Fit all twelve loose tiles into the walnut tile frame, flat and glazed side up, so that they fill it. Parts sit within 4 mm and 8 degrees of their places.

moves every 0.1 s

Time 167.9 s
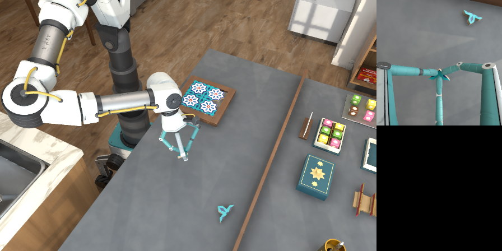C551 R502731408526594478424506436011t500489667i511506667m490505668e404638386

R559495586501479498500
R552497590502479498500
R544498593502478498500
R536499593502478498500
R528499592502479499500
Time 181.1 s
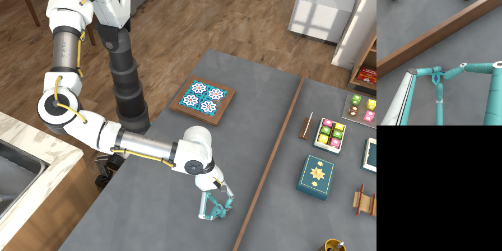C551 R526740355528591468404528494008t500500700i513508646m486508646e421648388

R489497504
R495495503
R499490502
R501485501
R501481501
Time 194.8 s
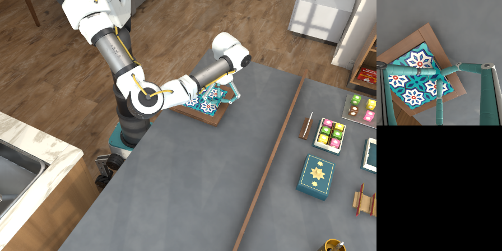C551 R534740475500600500505500400018t500484666i510505667m484510667e468669416

R500504501
R500506502
R499507501
R499506501
R499504501
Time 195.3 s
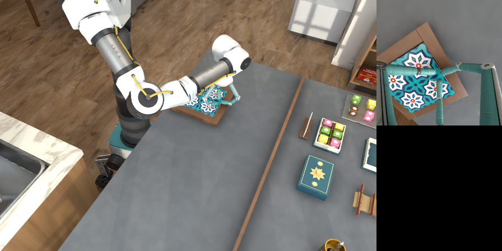C551 R534742475500600500504500400018t500484666i510505667m484510667e468670416

hold
hold
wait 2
Rt500501500i499500500m502498499
R499497501t500500501i499500500m501500500
R500493501t500499500i501501500m499501500
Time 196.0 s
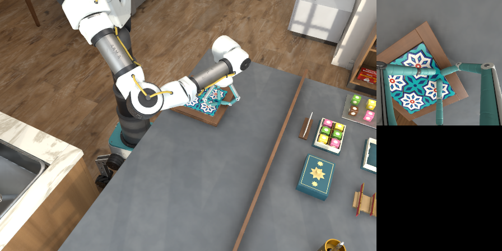C551 R534743475500600500504500400018t500484667i510505667m484510667e468670416

R500488501t500498500i502501500m498501500
R500479501t500497499i503501500m497502500e501496497
R499471502t500492500i511506500m493503500
R499464502t500488502i514509500m490505504
R499462501t500491501m493503500
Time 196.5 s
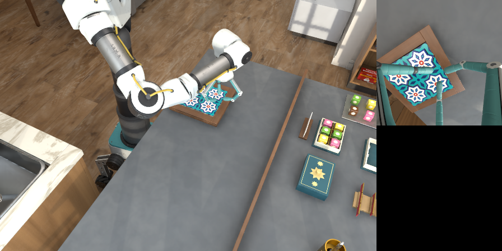C551 R534735476500600500504500400038t500475667i520511667m477514669e469668415

R499467501m498501499
R499475501t500499500
R500484502
hold
R500496501
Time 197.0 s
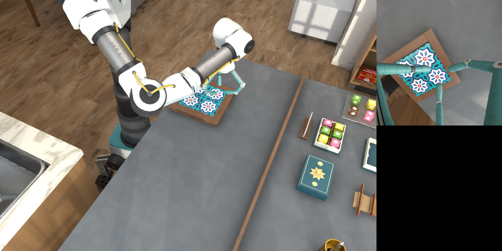C551 R534725476500600500504500400047t500470668i526515667m474515668e471665414

hold
hold
hold
R501495501500500497500t500497512i505503514m495503513
R504490501500500495500t500489528i510506529m490506528
R510482501500500490500t500487526i508505526m492505526
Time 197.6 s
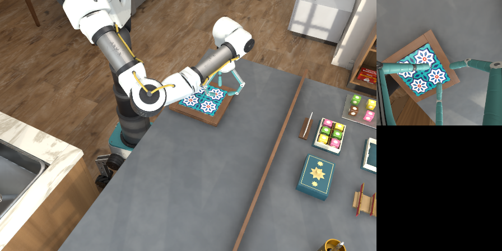C551 R535724475502600500504500400061t500464684i533519684m467519684e471665414

R515475502500500485500t500486516i506504513m494504513
R518469502500500481500t500490505i508505505m492505505
R519466502500500479500t500494502
R520465501499500479500
R520467501500500480500e492494491
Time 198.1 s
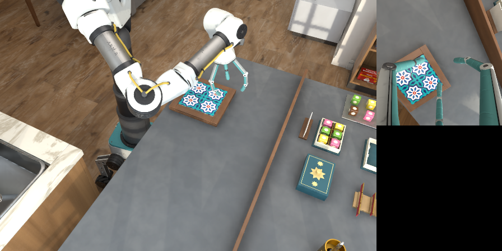C551 R544713475525597499504498400090t500448700i544526699m456526699e469661410

R517473501500500484500
R511480501500500488500
R506488502
hold
hold
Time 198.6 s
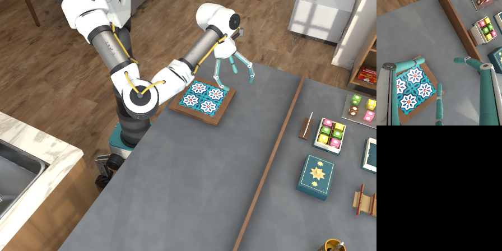C551 R549705475540591499503498400090t500448700i544526699m456526699e467660408

R500498501
hold
hold
hold
hold
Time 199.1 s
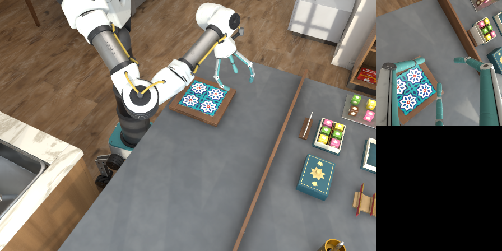C551 R550705475541591499503498400090t500448700i544526699m456526699e467660408

hold
hold
hold
hold
hold
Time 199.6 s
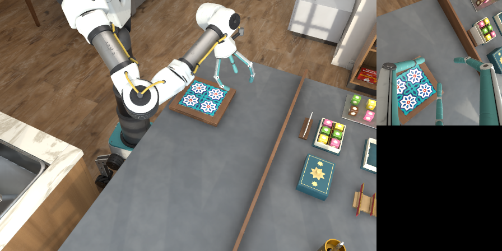C551 R550705475541591499503498400090t500448700i544526699m456526699e467660408

done
